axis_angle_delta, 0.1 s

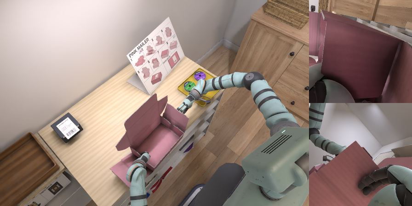R 498 -182 99, 2 71 -70, 2 70 71, 63, tips 13 2 104, 18 78 105, 4 77 105. L 502 128 23, 54 2 -84, -4 100 0, 0, tips 13 -34 103, 17 -44 105, 4 -44 105. Base. Camera 179 330 1131, 39 -38 -84, -72 -69 -2

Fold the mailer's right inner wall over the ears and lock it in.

right position: -0.1 1.7 0.3; rotation: 1.00 -0.09 -0.02 1.0; gripper: 6.4; thumb: 0.0 0.0 0.0; index: 0.0 0.0 0.0; middle: 0.0 0.1 0.0
left position: 0.0 0.1 -0.9; rotation: 0.23 0.97 0.00 0.8; gripper: 0.0; thumb: 0.1 -1.6 -0.7; index: -0.1 1.1 -0.5; middle: 0.0 0.5 -0.3
base: 0.0 0.0 0.0
